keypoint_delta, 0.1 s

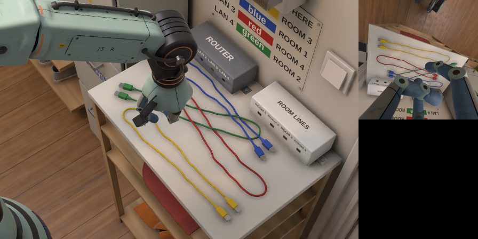R -27 872 620, -5 100 8, -46 -9 88, 33, tips 0 28 102, 20 11 146, -20 11 146. Base. Camera 1149, 0 82 58, 100 0 0

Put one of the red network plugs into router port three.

R508531536495501512493494511t500500500i500501501m500501501 B500500500
